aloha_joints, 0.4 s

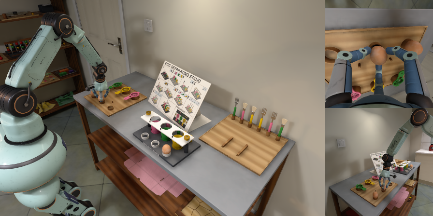R joints -18 41 104 30 27 -67, 466 227 871, 1 27 -96, 52 82 24, 39, tips 0 -29 146, 23 13 146, -23 13 146. Torso joints 309. Base. Camera -95 -953 1596, 58 60 -55, 71 -70 -2
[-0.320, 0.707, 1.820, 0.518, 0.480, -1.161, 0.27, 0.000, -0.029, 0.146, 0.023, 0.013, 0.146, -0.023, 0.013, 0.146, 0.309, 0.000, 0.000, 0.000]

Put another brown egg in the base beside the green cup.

[-0.291, 0.618, 1.918, 0.539, 0.470, -1.160, 0.17, 0.000, -0.022, 0.145, 0.016, 0.009, 0.144, -0.016, 0.009, 0.144, 0.309, 0.000, 0.000, 0.000]
